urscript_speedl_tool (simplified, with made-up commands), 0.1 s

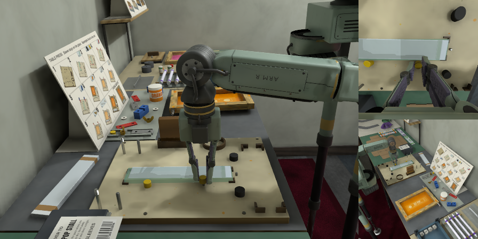R 24 400 575, 0 100 0, 100 0 -7, 16. Base. Camera 454, -3 42 91, 100 7 0

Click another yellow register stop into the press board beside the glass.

speedl(in_tool([-0.001, 0.001, 0.012, 0.00, 0.00, 0.00]), a=5)
rq_move(236)
set_base([0.000, 0.000, 0.00])
